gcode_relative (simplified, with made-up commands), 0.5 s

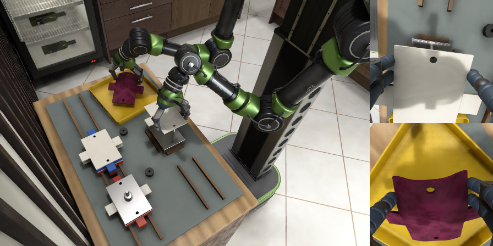R 475 -374 930, -7 -10 -99, -79 61 -1, 87, tips 0 -52 146, 12 51 147, -12 52 146. L 462 -33 1006, -1 12 -99, 100 6 0, 90, tips 0 54 145, 12 -53 147, -12 -54 147. Base. Camera 784 467 1783, -37 -48 -80, -84 54 6

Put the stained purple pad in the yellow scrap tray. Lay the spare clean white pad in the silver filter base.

T1 G91 G1 X2.5 Y-0.3 Z-22.7 A0.2 B0.5 C0.0 S72.0
T2 G91 G1 X-0.8 Y0.0 Z-7.0 A0.1 B0.1 C-0.5 S75.2
